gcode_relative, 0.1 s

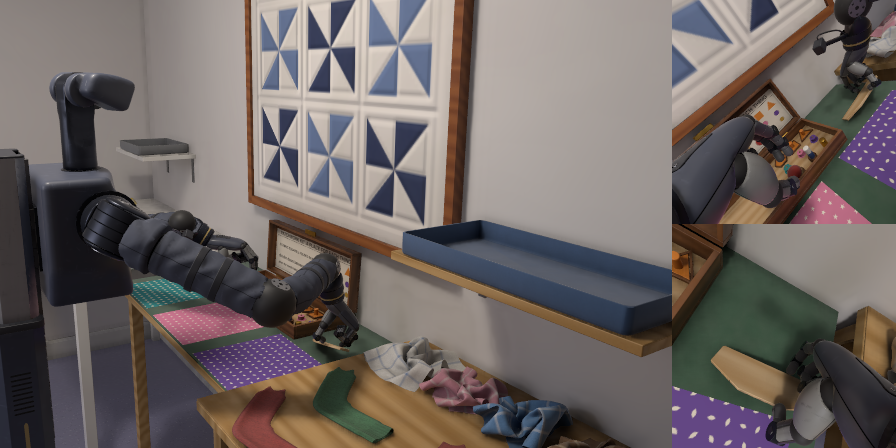R 581 -190 32, -34 11 -93, 92 -16 -36, 26, tips 16 19 107, 17 75 108, 6 45 62, -11 43 56, -22 42 51. L 479 111 156, 29 -22 -93, -85 39 -36, 26, tips 15 -26 124, 23 -67 125, 7 -67 125, -10 -40 66, -21 -39 60. Base. Camera -215 -1473 705, 52 82 -23, 85 -53 1

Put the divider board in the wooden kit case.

T1 G91 G1 X0.0 Y0.0 Z0.0 A0.4 B1.4 C-1.0 S10.4
T2 G91 G1 X2.7 Y-16.7 Z-2.1 A-0.6 B-1.1 C1.0 S25.9
